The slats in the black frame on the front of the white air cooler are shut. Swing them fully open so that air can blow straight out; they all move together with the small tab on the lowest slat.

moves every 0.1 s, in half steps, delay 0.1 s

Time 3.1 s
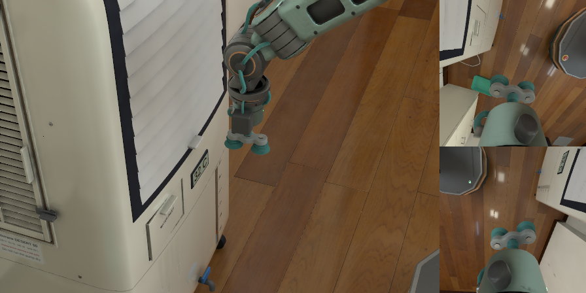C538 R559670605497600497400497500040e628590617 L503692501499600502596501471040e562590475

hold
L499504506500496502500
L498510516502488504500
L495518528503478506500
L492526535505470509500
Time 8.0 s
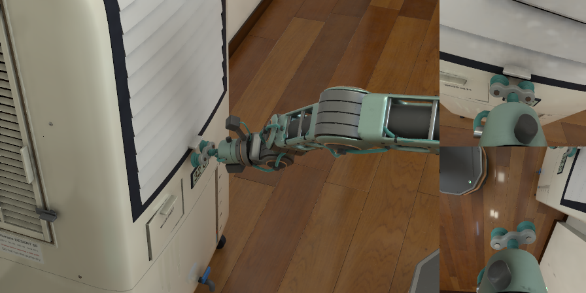C538 R559670605497600497400497500040e628590617 L479745564413534535537500593040e542671491

L500484500
L504482498
L506482497
L506480497500500498500
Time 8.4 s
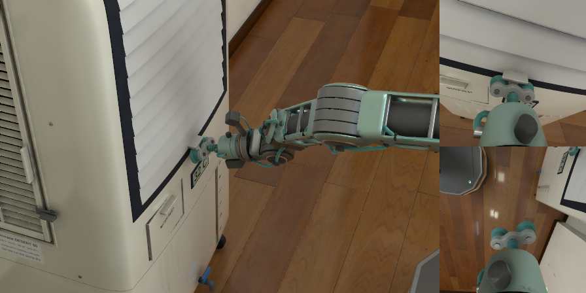C538 R558670605497600497400497500040e628590617 L479741563413534535537500593040e541668490

L506476497
L504472498499500494500
L500472498497500490500
L496474500495500487500
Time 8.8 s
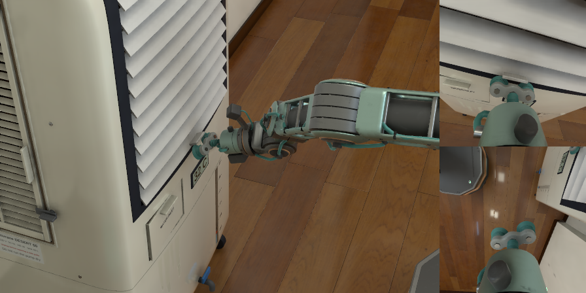C538 R558670605497600497400497500040e628590617 L481738563414538535537500593040e540665487

L494476501493500485500
L494478501493500485500
L492480503495500487500
L487482505499498492500
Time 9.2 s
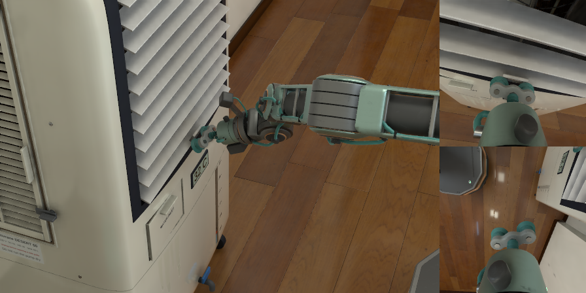C538 R558670605497600497400497500040e628590617 L480734563419548533538501593040e538661485

L487486505
L489490505500500500500
L492494503
L494496503
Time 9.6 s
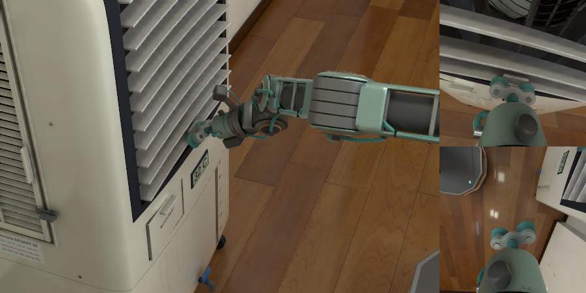C538 R558670605497600497400497500040e628590617 L478731564420550532538500593040e538660485

hold
hold
L498496502
L506496499
L517496494
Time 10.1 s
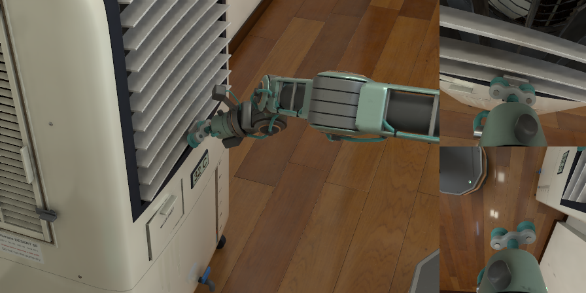C538 R558670605497600497400497500040e628590617 L478731564420550532538500593040e538660486

L535494487
L550492481
L563484476
L567476471502500502500e488496455
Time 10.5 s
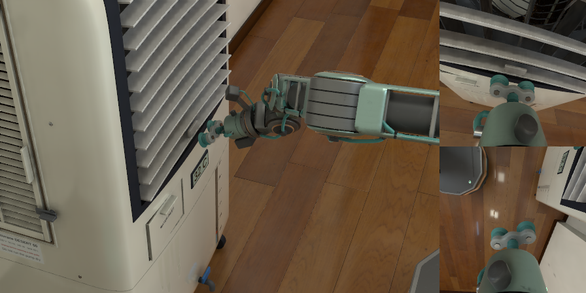C538 R559670605497600497400497500040e628590617 L486729561419550533538500593040e537657482

L567470473502500504500e489508453
L559470476502500504500e491522453
L546474483e494524463
L531482487e499524474
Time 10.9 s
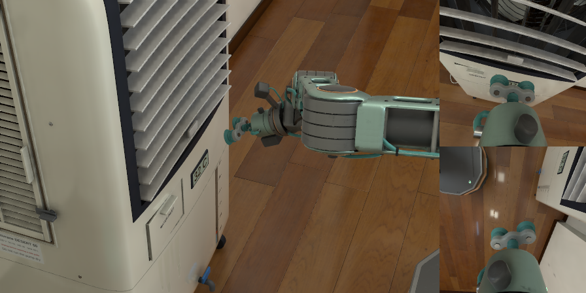C538 R558670605497600497400497500040e628590617 L499723556418547533538500593040e534658473

L517490494
hold
hold
hold
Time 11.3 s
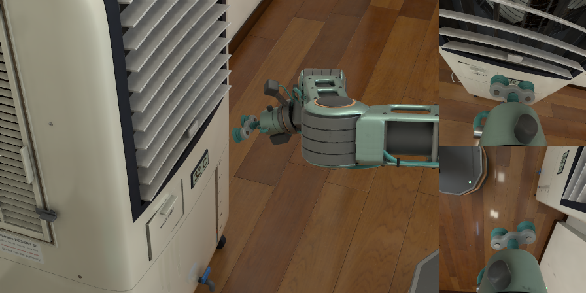C538 R559670605497600497400497500040e628590617 L502721554418547533538500593040e534661469

hold
hold
hold
hold
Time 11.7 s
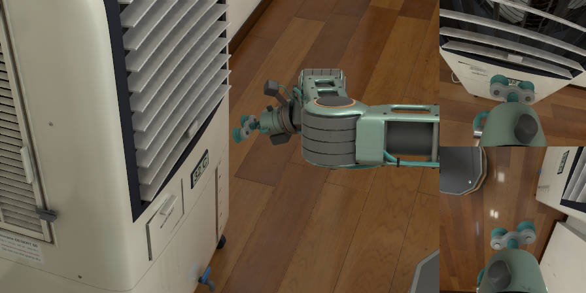C538 R558670605497600497400497500040e628590617 L502721554418547533538500593040e534661469

hold
hold
hold
hold
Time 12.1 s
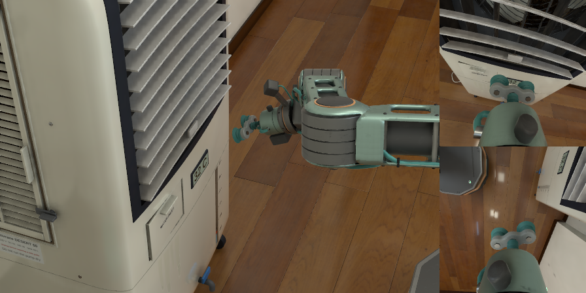C538 R558670605497600497400497500040e628590617 L502721554418547533538500593040e534661469

done
